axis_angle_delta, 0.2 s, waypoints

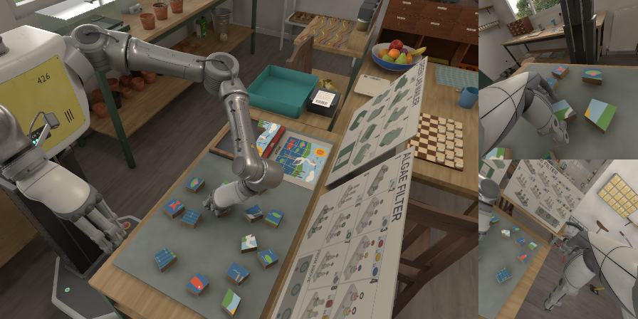R 486 -178 343, 0 0 -100, 100 0 0, 104, tips 9 -10 133, 25 112 135, 7 113 135, -11 113 131. L 562 165 39, -20 20 -96, 71 71 0, 32, tips 14 -17 123, 16 -84 125, 7 -47 80, -11 -44 71. Base. Camera 874 -339 835, -32 63 -70, 89 46 1

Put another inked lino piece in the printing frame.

right position: 0.0 0.0 0.0
left position: -0.2 0.2 -1.1; gripper: 3.2; thumb: 0.0 0.0 0.0; middle: 0.0 0.0 0.0; ring: 0.0 0.0 0.0
base: 0.0 0.0 0.0
